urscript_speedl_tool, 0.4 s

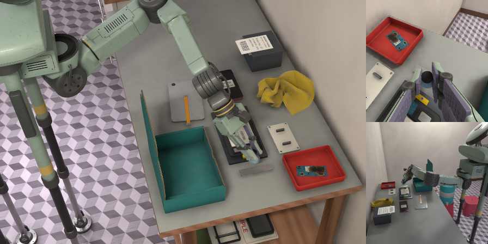R 146 1231 1011, 51 76 -40, -70 10 -70, 17. Base. Camera 1303, -3 73 68, 100 5 0

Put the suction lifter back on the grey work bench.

speedl(in_tool([0.090, 0.093, 0.144, -0.08, -0.17, -0.11]), a=5)
rq_move(255)
set_base([0.000, 0.000, 0.000])
